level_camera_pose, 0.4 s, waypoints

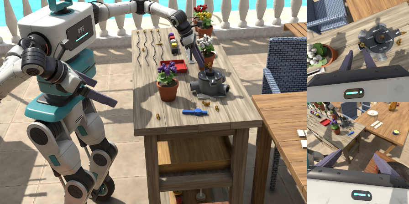R -194 590 1072, 59 66 46, 55 9 -83, 128. L 202 821 1758, 43 90 -6, -15 1 -99, 39. Base. Camera 932, -3 51 86, 100 5 0
R452647518559566546555509417128 L550705690543590494485501401039 B500500500

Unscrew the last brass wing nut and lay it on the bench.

L556704684542590493485500401000
